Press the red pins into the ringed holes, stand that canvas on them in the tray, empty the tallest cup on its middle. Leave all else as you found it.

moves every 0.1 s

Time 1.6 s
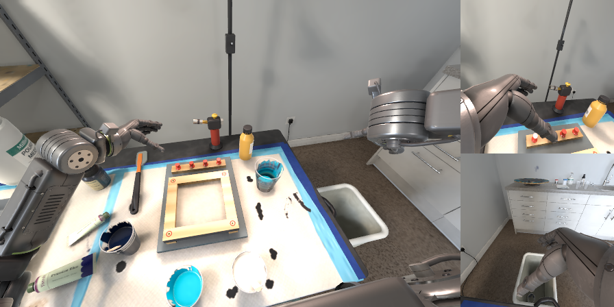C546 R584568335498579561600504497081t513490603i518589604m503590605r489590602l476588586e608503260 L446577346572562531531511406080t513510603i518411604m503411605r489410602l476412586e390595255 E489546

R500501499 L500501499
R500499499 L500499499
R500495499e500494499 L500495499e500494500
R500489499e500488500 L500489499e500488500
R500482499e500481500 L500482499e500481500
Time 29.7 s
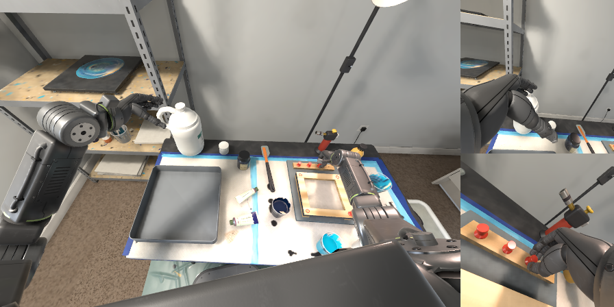C552 R609672371500600500521500598011t513527605i520550606m506549606r492534555l482533550e587606281 L448575349573562530530511405080t513510603i518411604m503411605r489410602l476412586e391593260 E490553

R501494502t501512497i499498499m499493498r500500497l500500498
R501484502i499497499
R501474501
R499469497500499500500i500496498m500494497r500500498l500500498
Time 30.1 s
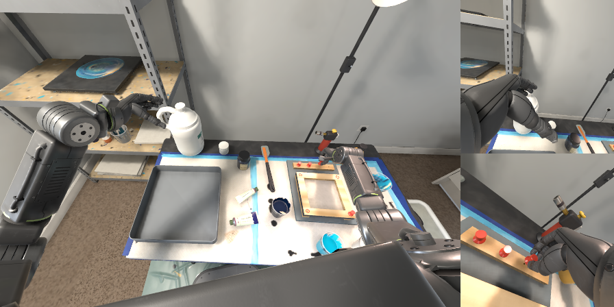C552 R608666371500600500521500598008t513529605i520551606m505548606r492534553l482533548e589606279 L448575349573562530530511405080t513510603i518411604m503411605r489410602l476412586e391593260 E490553

R493473486500494500500t500509497r500500498
R486480474500489500500t500510497i499495498r500500498l501500498
R478490460499484500500t500512496i499494498m500494497r500500498l501501498
R473496450499480501500t500513496r500500498e517502445
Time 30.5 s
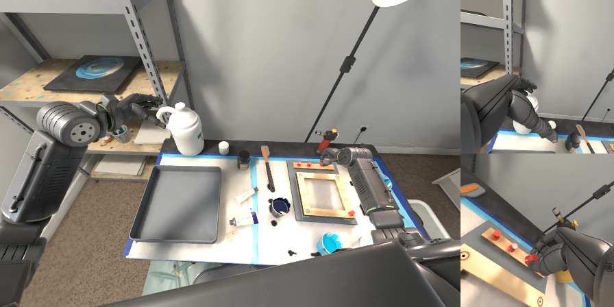C552 R603659362501600500509500600008t513529605i520551605m505548606r492533550l483534545e594607268 L448575349573562530530511405080t513510603i518411604m503411605r489410602l476412586e391593260 E490553

R469501444499478501500r500500498l500500498e516498442
R469502442500477501500r500501498l500500498e515494442
R469503442500477501500
R468504442499477501500
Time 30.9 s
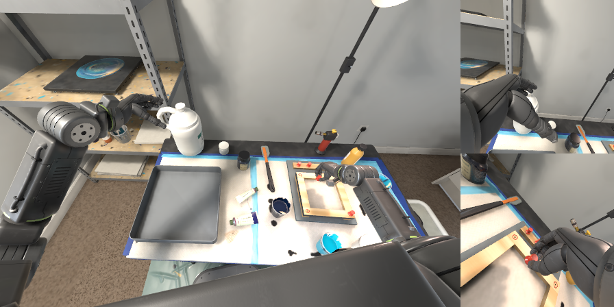C552 R593659343501600501483500599008t513529605i521551605m505548606r492534548l482534543e599606250 L448575349573562530530511405080t513510603i518411604m503411605r489410602l476412586e391593261 E490553

R468504442499477501500
R468504442499477501500r499501499l500501500
R470504443499477501500
R472504447499479501500
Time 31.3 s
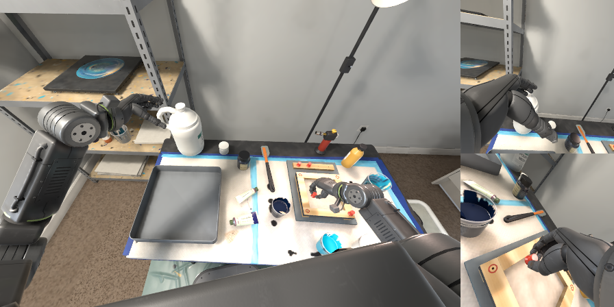C552 R583659324501600500459500591008t513529605i521551605m505548606r491535547l482535543e603600235 L448575349573562530530511405080t513510603i518411604m503411605r489410602l476412586e391593261 E490553

R477506457499483501500
R484508470499488501500
R491507484
Rt499510497r500501499
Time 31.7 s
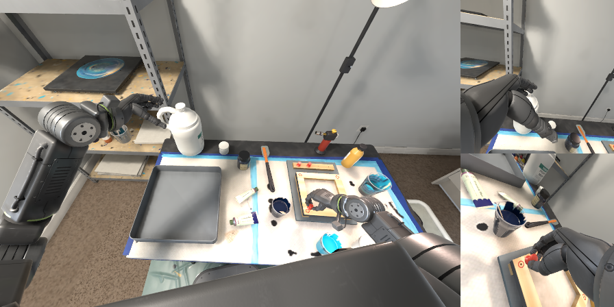C552 R577661314500600500447500585008t513529605i521551605m505548606r491535547l482535543e605595228 L448575349573562530530511405080t513510603i518411604m503411605r489410602l476412586e392593261 E490553

Rt499509497i498495499m500495498
R501503500500499500500r500501500
hold
hold
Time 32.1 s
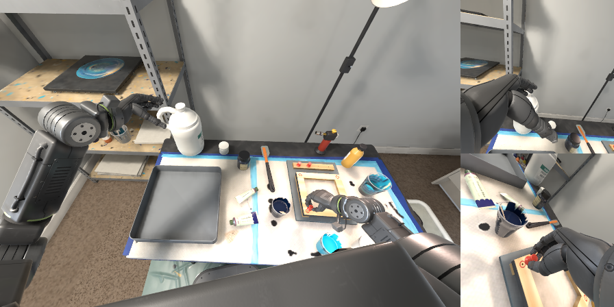C552 R577661314500600500446500584008t513528605i520551605m505548606r491536547l482535543e606595227 L448575349573562530530511405080t513510603i518411604m503411605r489410602l476412586e392593261 E490553

hold
R501505500502500501500
R502509499504500501500t500510497
R502511498505500501500
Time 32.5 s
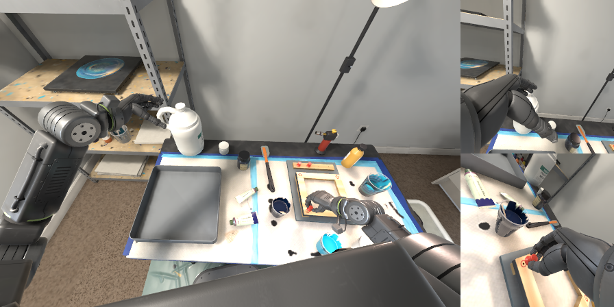C552 R577662313499600502446498584008t513529605i520551605m505548606r491536547l482535543e605595227 L448575349573562530530511405080t513510603i518411604m503411605r489410602l476412586e392593261 E490553

R502511499504500501500
R502511500t500511496
R501511501i499494498
Rm500494497
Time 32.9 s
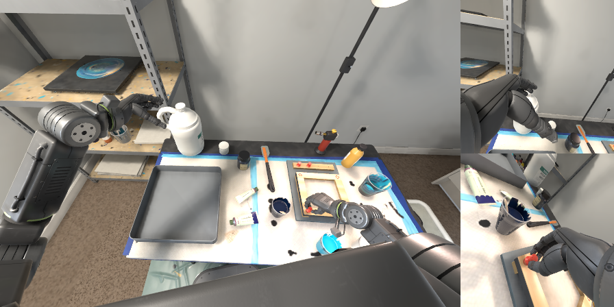C552 R577665313499600505446495584008t512529604i520551605m505548606r491536547l482535543e605595226 L448575349573562530530511405080t513510603i518411604m503411605r489410602l476412586e392593261 E490553

R501506501
Rt501512496
Rt501513496i499494498
R501504501
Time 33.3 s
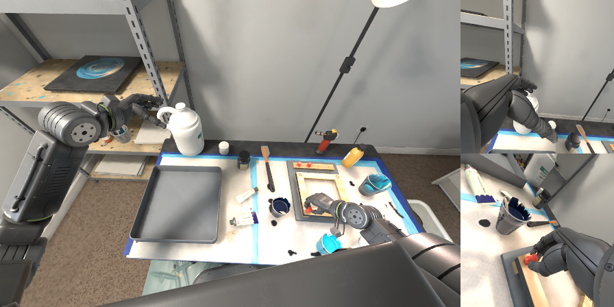C552 R578665313499600505446495584008t512529604i520550605m506548606r491536547l482535543e605596226 L448575349573562530530511405080t513510603i518411604m503411605r489410602l476412586e392593261 E490553

hold
R500505501499500500500
R500508502497500499500
R500510502495500499500
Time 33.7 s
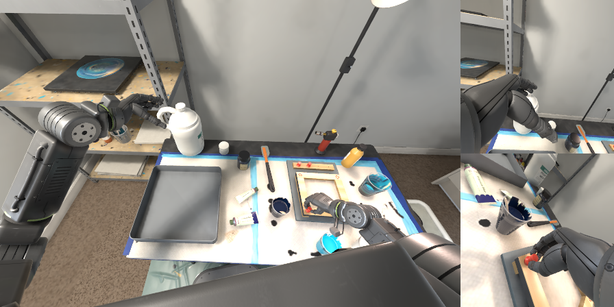C552 R577666314499600504446496584008t512529604i520550605m506548605r491536547l482535543e604596227 L448575349573562530530511405080t513510603i518411604m503411605r489410602l476412586e392593261 E490553

R500512501495500499500
R501513501496500499500
R501515500
R501514499t502509497i499493498
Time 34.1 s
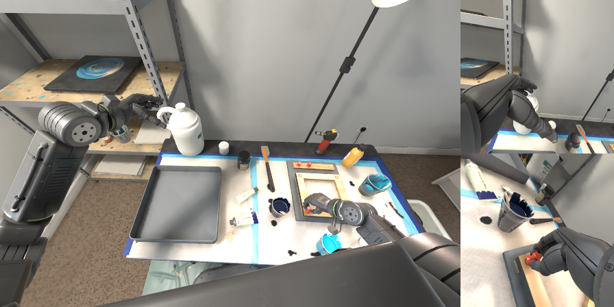C552 R577669314500600501446500584003t511532603i520549605m506547605r491536547l482535543e604597229 L448575349573562530530511405080t513510603i518411604m503411605r489410602l476412586e392593261 E490553

R500515498
R500515497
Rt505509498i499497499m499494498
hold
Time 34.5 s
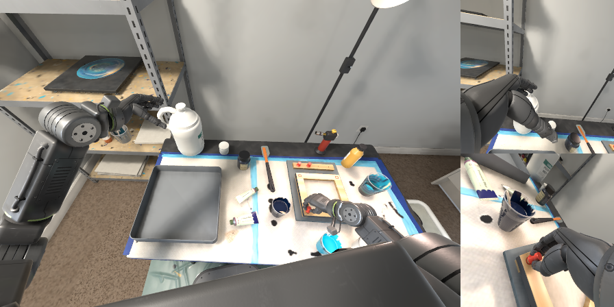C552 R578669314500600501446499584002t507534602i519548604m505547605r491536547l482535543e604598230 L448575350573562530530511405080t513510603i518411604m503411605r489410602l476412586e392593261 E490553

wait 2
Rt506504500i500499500m500495498
Rt505502500m500497499
R500510498t502501500m500499500
R500507498t500499500i500501500m500501500
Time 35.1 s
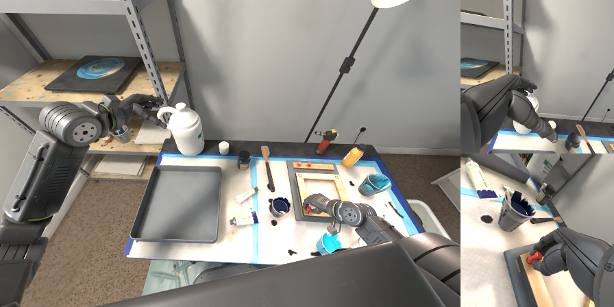C552 R578669314500600501446499584002t507534602i520549604m505547606r491536547l482535543e604598230 L448575350573562530530511405080t513510603i518411604m503411605r489410602l476412586e392593262 E490553

R500506499m500502500
R501505499t501498500i500502500
R501504499t501497501i500503501m500503500
R501502499t502492501i500507501m500508500r500499501l500500501
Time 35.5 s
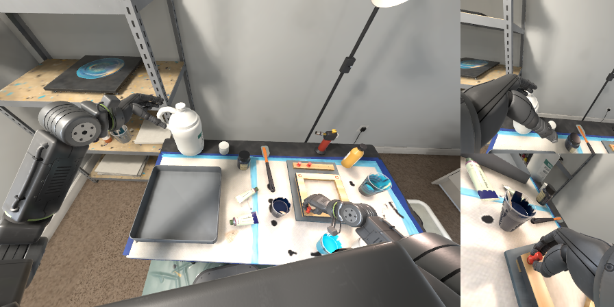C552 R577669313500600500446500584004t506533602i519550604m505549605r491536547l482535543e604597229 L448575349573562530530511405080t513510603i518411604m503411605r489410602l476412586e392593261 E490553

R500494500t505484502i500513501m500514499r500499504l500499503
R501484501t508482503i500514501r500499503l500499502
R503476508500502501500i500506500m500505500r500498503l501498503
R506474516500504500500t502497501i500499500m500500501r500498503l501499503e503498502
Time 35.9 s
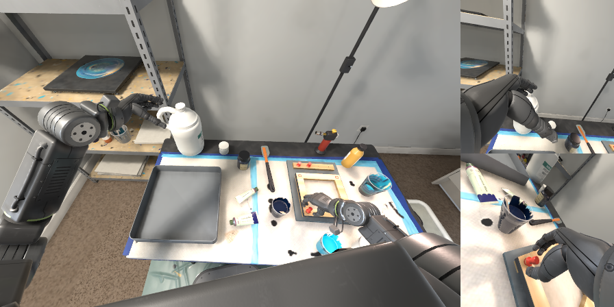C552 R577665313500600500447500585034t513516604i519564605m505562605r491534551l482533546e605596228 L448575349573562530530511405080t513510603i518411604m503411605r489410602l476412586e391593261 E490553

R511483533500508500500t500502500e499508517
R516493549500512500500m500499500e495517531
R520501561500514500500r500500502l500500502e492521543
R522504566500516500500e489521549
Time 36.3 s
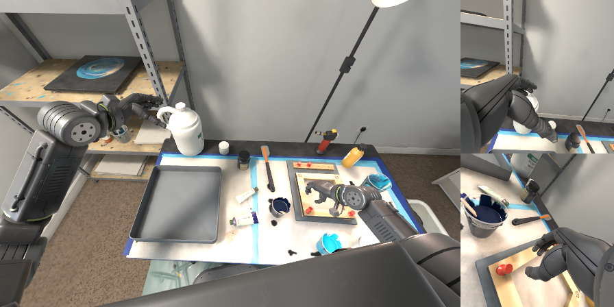C552 R582660327500600500457500590030t513518604i519561605m505561605r492533554l482533549e604599237 L448575349573562530530511405080t513510603i518411604m503411605r489410602l476412586e392593261 E490553

R522504568500516500500e486519552
R522504568500517500500r500501501
R522504568500517500500
R521505567500517500500
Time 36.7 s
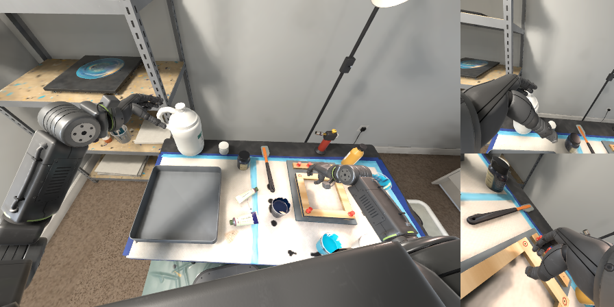C552 R589661348499600499474501597030t513518604i519561605m505561605r492534555l482533550e599605255 L448575349573562530530511405080t513510603i518411604m503411605r489410602l476412586e391593261 E490553

R521505566501516499500
R520507562501515499500
R515512547501511499500
R510517530500507499500
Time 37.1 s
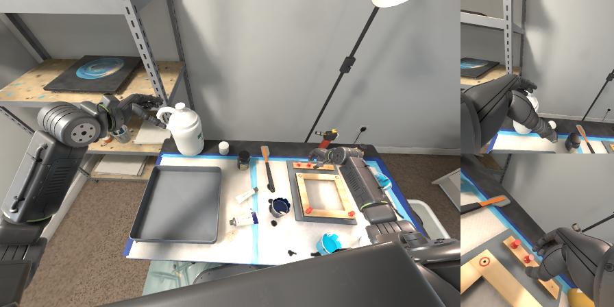C552 R595663368499600499491500600030t513518604i519561605m505561605r492534555l482533550e592606273 L448575349573562530530511405080t513510603i518411604m503411605r489410602l476412586e391593260 E490553

R504516515500504499500
hold
hold
hold
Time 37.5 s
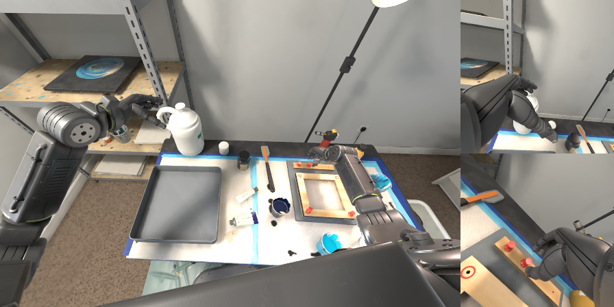C552 R596666371500600499494501600030t513518604i519561605m505561605r492534555l482533550e589606278 L448575349573562530530511405080t513510603i518411604m503411605r489410602l476412586e391593260 E490553

R501503501
hold
hold
R501493499
R499484495500498500500
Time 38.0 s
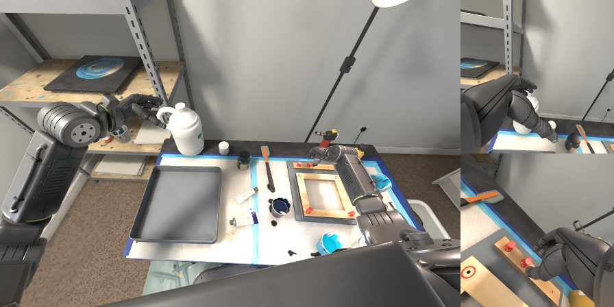C552 R596665371500600500494500600030t513518604i519561605m505561605r492534555l482533550e590606277 L448575349573562530530511405080t513510603i518411604m503411605r489410602l476412586e391593260 E490553

R494482479500494500500
R488487461500490501500
R483494446500486501500
R480498438500484501500
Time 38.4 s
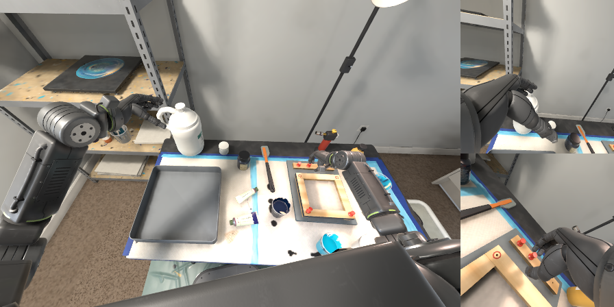C552 R592660358500600500483500599030t513518604i519561605m505561605r492534555l482533550e596606266 L448575349573562530530511405080t513510603i518411604m503411605r489410602l476412586e391593260 E490553

R478500435499483501500
R478502434499483501500e517489440
R478502434499483501500e514486442
R478503434499483501500
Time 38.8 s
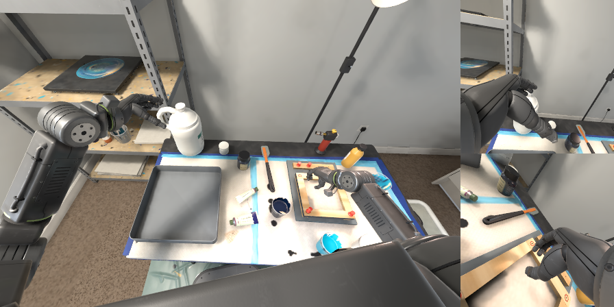C552 R584660337500600500465500594030t513518604i519561605m505561605r492534555l482533550e602603246 L448575349573562530530511405080t513510603i518411604m503411605r489410602l476412586e391593261 E490553

R479502435499483501500
R480502439499484500500
R484502449499487500500
R488502462499490501500
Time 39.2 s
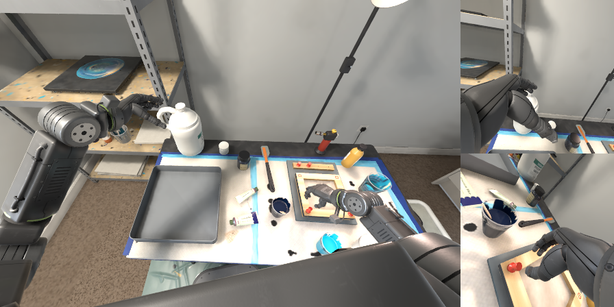C552 R578660317501600500450500586030t513518604i519561605m505561605r492534555l482533550e605597231 L448575349573562530530511405080t513510603i518411604m503411605r489410602l476412586e392593261 E490553

R493502478
hold
hold
hold
hold
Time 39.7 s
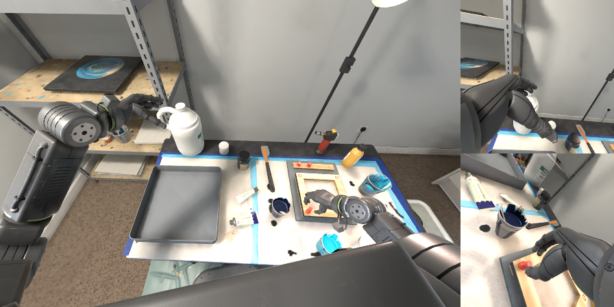C552 R577660313500600500447500585030t513518604i519561605m505561605r492534555l482533550e606594227 L448575349573562530530511405080t513510603i518411604m503411605r489410602l476412586e392593261 E490553

R502503501498500502500
R504505502495500505500
R506507504491500509500
R508508505488500511500
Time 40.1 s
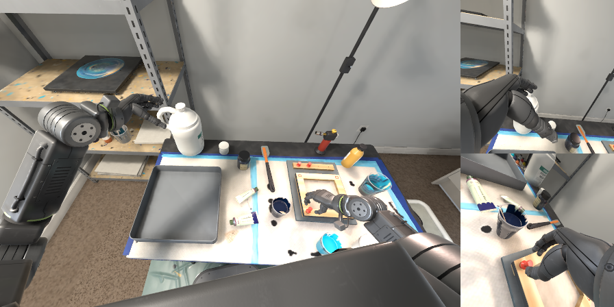C552 R577661313495600495447501584030t513518604i519561605m505561605r492534555l482533550e608593230 L448575349573562530530511405080t513510603i518411604m503411605r489410602l476412586e392593261 E490553

R507509505488500511500
R506510505491500509500t500503500i500498500m500497500
R503513502t500505500i500496500m500495500
R500515499497500503500i500496500
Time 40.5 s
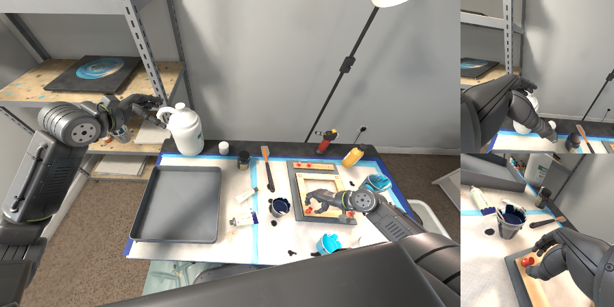C552 R578663314485598484446505584025t513520604i519559605m505558605r492534555l482533550e609593235 L448575349573562530530511405080t513510603i518411604m503411605r489410602l476412586e391593261 E490553

R499512499t500504500i500496500m500495500
R500508500499500500500t500504500i500495500m500495500
Rt500504500m500495500
Rt500504500i500495500m500495500
